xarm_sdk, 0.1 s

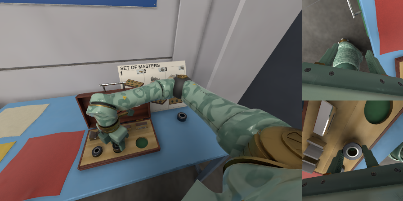R 451 -78 853, 0 1 -100, -94 -34 0, 47. L 405 290 908, 1 -1 -100, 51 -86 1, 70. Base. Head -38 38. Camera 190 -53 1261, 62 -48 -62, -62 -79 0
right.set_servo_cartesian([451.3, -78.3, 853.4, -179.9, 0.4, -70.0])
right.set_gripper_position(364)
left.set_servo_cartesian([405.4, 289.8, 908.4, 179.2, -0.3, 30.8])
left.set_gripper_position(537)
base.move(0.0, 0.0, 0.0)
head.move(-38.0, 38.0)

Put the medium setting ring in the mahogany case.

right.set_servo_cartesian([450.6, -78.6, 851.0, -179.9, 0.4, -70.0])
right.set_gripper_position(285)
left.set_servo_cartesian([405.0, 289.7, 908.6, 179.2, -0.3, 30.8])
base.move(0.0, -0.1, 0.0)
